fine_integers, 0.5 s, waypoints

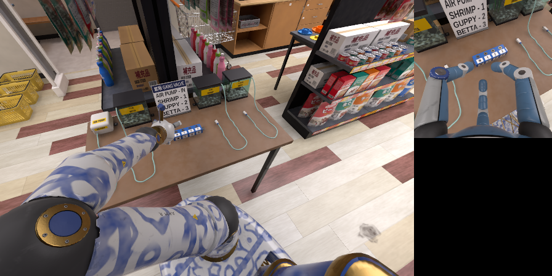R 457 -131 998, 52 -58 -63, -85 -36 -37, 37, tips 0 -28 146, 22 13 146, -22 13 146. Camera -5 97 1518, 46 -45 -77, -70 -72 0
45687,-13090,99801,21275,-16882,12728,3688,0,-2796,14620,2226,1282,14603,-2227,1279,14604

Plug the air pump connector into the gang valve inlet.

49906,-13980,94241,21224,-15579,14543,4055,0,-2812,14632,2471,1403,14647,-2472,1400,14648
